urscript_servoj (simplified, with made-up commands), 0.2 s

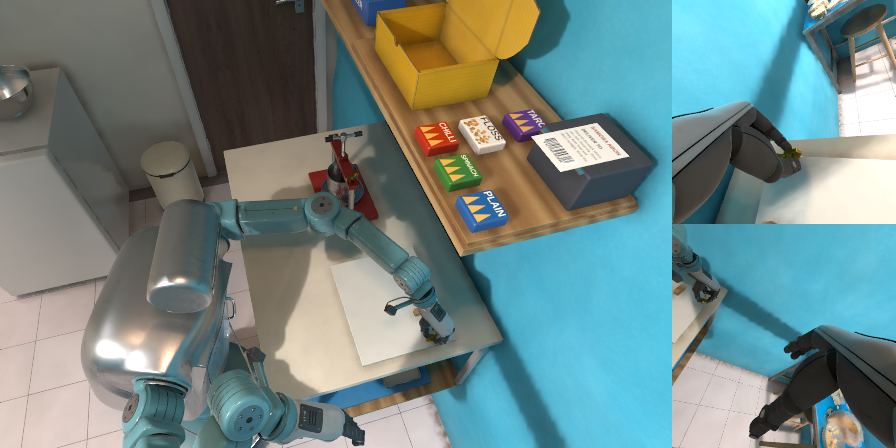R joints 151 55 -76 102 -82 108 -131, 471 -276 346, 0 0 -100, 100 0 0, 96, tips 15 -12 123, 21 106 124, 4 106 125. L joints 114 11 -97 54 91 -53 13, 729 32 53, -1 0 -100, -85 53 0, 6, tips 16 -32 124, 15 -61 125, 7 -44 65. Torso joints 139. Base. Camera 503 -443 1144, -4 61 -80, 100 7 1
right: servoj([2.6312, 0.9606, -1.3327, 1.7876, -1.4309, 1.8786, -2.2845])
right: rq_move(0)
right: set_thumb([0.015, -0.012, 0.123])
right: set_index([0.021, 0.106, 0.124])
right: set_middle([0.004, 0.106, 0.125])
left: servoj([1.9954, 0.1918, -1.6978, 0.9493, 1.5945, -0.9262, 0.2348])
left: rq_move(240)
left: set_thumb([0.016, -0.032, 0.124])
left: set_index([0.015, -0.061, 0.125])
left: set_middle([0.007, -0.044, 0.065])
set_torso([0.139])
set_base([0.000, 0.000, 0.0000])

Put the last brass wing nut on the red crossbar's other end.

right: servoj([2.6301, 0.9608, -1.3330, 1.7881, -1.4312, 1.8776, -2.2843])
left: servoj([2.0908, 0.3189, -1.7306, 1.2070, 1.5241, -0.9719, 0.4748])
left: rq_move(255)
left: set_thumb([0.016, -0.046, 0.120])
left: set_index([0.017, -0.048, 0.121])
left: set_middle([0.007, -0.044, 0.063])
set_base([0.000, 0.000, 0.0002])
